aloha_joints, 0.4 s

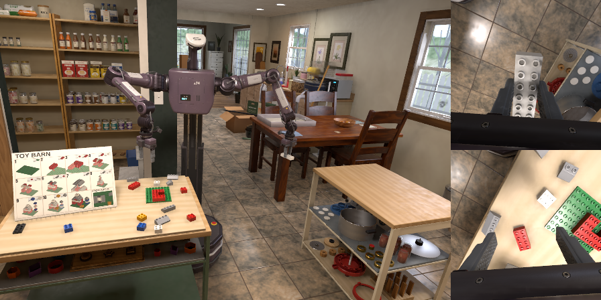R joints 105 42 -127 105 -62 4 8, 454 -212 170, -1 0 -100, 61 79 0, 82. L joints 28 110 -106 86 -14 22 114, 67 674 81, 0 0 -100, -58 82 0, 30. Torso joints 886. Base. Camera 2019 152 789, -94 4 -33, 3 100 5
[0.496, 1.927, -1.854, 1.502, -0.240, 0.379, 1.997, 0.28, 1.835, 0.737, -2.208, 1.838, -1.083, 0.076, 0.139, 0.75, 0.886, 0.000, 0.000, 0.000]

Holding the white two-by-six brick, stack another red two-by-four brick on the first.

[0.496, 1.932, -1.852, 1.505, -0.242, 0.380, 1.995, 0.00, 1.668, 0.753, -2.160, 1.647, -1.044, 0.031, 0.659, 0.75, 0.885, 0.000, 0.000, 0.000]
